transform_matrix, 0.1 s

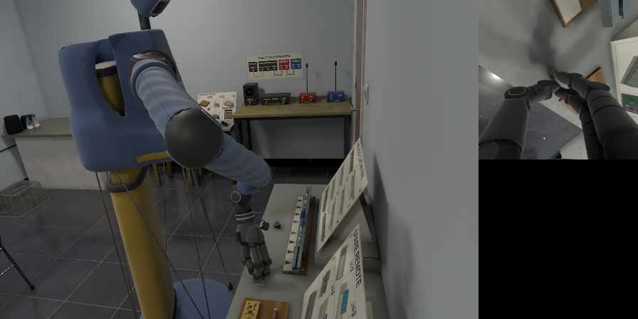R 342 -552 37, 8 -39 -92, 49 -79 38, 0, tips 0 -7 174, 15 6 177, -15 2 176. Base. Camera 273 -1456 798, 5 93 -37, 99 -9 -10
matrix: 0.867 0.491 0.079 0.342 0.481 -0.786 -0.389 -0.552 -0.129 0.375 -0.918 0.037; gripper: 0.000; thumb: 0.000 -0.007 0.174; index: 0.015 0.006 0.177; middle: -0.015 0.002 0.176
base: 0.000 0.000 0.000

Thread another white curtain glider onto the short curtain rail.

matrix: 0.868 0.491 0.080 0.342 0.481 -0.786 -0.389 -0.552 -0.128 0.376 -0.918 0.036; thumb: 0.000 0.014 0.162; index: 0.015 -0.012 0.168; middle: -0.015 -0.014 0.167
